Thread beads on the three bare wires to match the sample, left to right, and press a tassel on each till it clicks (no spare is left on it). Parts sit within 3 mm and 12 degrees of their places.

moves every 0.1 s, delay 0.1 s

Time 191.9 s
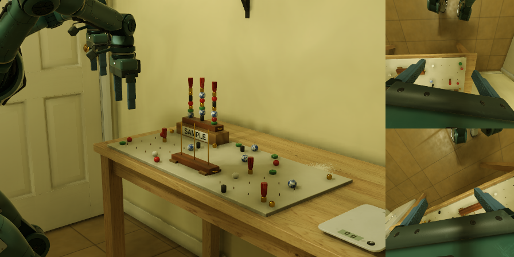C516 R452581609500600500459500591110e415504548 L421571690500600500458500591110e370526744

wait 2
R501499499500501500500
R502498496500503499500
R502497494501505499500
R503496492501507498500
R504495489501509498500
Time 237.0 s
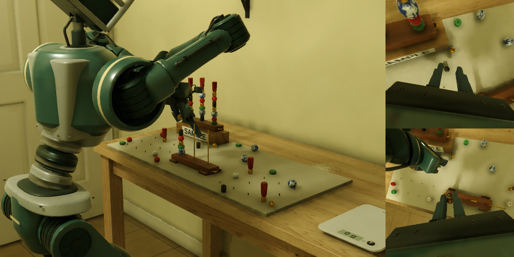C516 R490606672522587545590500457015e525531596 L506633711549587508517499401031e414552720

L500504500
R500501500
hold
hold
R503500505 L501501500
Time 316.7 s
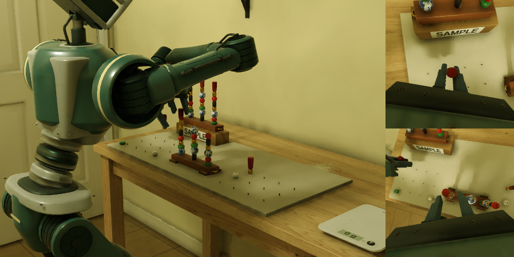C516 R491601670522586545590500456036e532544594 L475627731547587516532500405016e378559722

R526495478499502500500 L509452472500501500500
R532506481e515504467 L513459462500502500500
R534513483500501500500e514507467 L516467454
R536518485500501500500 L518475449500502500500
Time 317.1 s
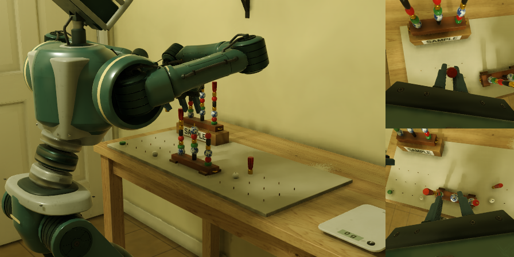C516 R502600661523587544589500454036e537543581 L479608718548587515530500405016e379552721

R536520485500502500500 L518480447
R536520486 L518481446499502500500
R536521485500502500500 L518481446
R536521486 L518481445500502499500e541478493
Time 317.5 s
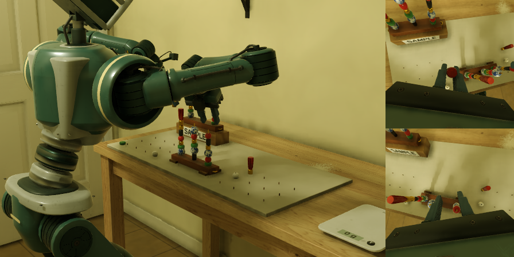C516 R517608655524587544588500453036e541549568 L486600696548587514528500404016e392545721

R536520486500501500500 L518482445500502499500e545477488
R534519486500501500500 L518487447500502500500e545479486
R533519487 L517492449e545484484
R530518488500502500500 L514504456499501500500e541492484
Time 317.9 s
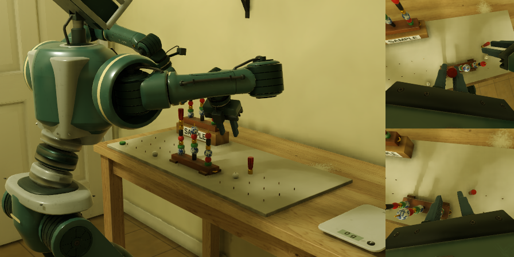C516 R531616649524587544587500451036e543555557 L494594674548587513526501403016e410536717

R528518488 L511515464e536500487
R525517490 L507524478499501500500e526507492
R522516492 L504524489
R516516494500501500500 L501519496
